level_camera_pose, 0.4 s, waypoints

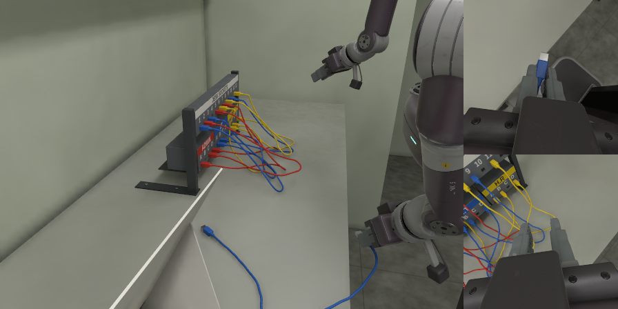R 282 270 1202, -45 57 68, 82 -3 57, 28. L 273 467 612, -20 73 65, 96 1 29, 14. Base. Camera 563, 0 41 91, 100 1 0
R570567551455557568582497557028 L568617403480573565596501529014 B500500500

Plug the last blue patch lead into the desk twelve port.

R552582522447561559573497568028 L568617403480573565596501529000
